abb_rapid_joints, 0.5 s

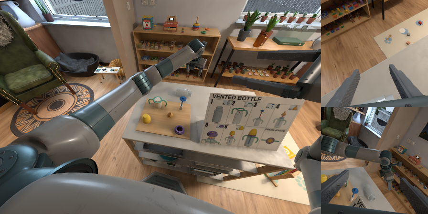R joints 47 37 5 143 -99 91 4, 511 -182 433, 62 71 -32, 78 -56 27, 128. L joints 72 0 -55 59 -144 80 28, 867 -43 169, 54 -13 -83, -30 -95 -5, 74. Torso joints 682. Base. Camera 130 17 622, 61 16 -78, 25 -97 0
T_ROB_R: MoveAbsJ [47.0,36.8,4.6,142.8,-99.2,91.1,3.7], vmax, fine, tool0;
T_ROB_R: g_MoveTo 128.0;
T_ROB_L: MoveAbsJ [71.7,0.2,-54.6,59.4,-143.7,79.5,27.7], vmax, fine, tool0;
T_ROB_L: g_MoveTo 74.0;
Set_torso [682.1];
Set_base [0.0,0.0,0.0];

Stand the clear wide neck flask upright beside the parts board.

T_ROB_L: MoveAbsJ [73.9,0.4,-61.7,59.9,-140.4,85.3,11.5], vmax, fine, tool0;
